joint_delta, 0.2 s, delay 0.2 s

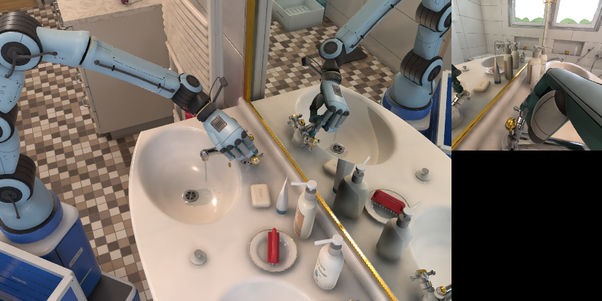R joints 56 8 15 100 99 -41 -34, 547 -669 939, 25 -53 -81, -68 -69 24, 0, tips 25 52 96, 21 57 148, 7 52 88, -12 48 79, -26 46 71. Camera -301 -926 1822, 66 26 -71, 38 -93 0

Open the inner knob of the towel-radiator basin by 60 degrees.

R503487509517488503515500t500500501i499499499m500500500r500500500l500500500
